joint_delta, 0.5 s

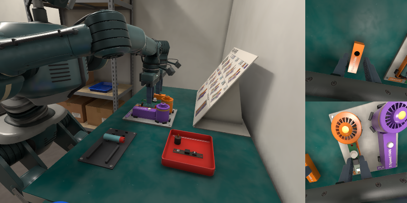R joints 105 -16 -100 77 -72 81 -89, 349 170 852, 0 -1 -100, -1 -100 1, 17. L joints 112 78 -109 125 95 -89 46, 351 325 847, 0 0 -100, 0 -100 0, 38. Torso joints 256. Base. Camera 529 -477 1114, -23 90 -37, 96 27 4

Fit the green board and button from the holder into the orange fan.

R493501493504493493497496 L479496491502480518505500 B500500500
